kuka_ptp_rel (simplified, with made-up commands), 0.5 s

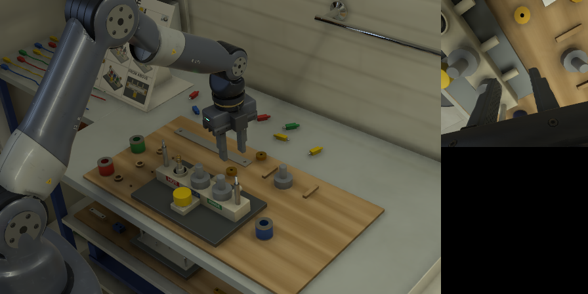R joints -6 49 72 0 58 102, 586 61 890, 0 1 -100, 100 -9 0, 38. Torso joints 500. Base. Camera -160 -925 1768, 48 66 -57, 78 -62 -7

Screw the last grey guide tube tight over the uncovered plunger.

PTP_REL {A1 4.53, A2 13.40, A3 -21.89, A4 -0.24, A5 8.32, A6 -56.78}
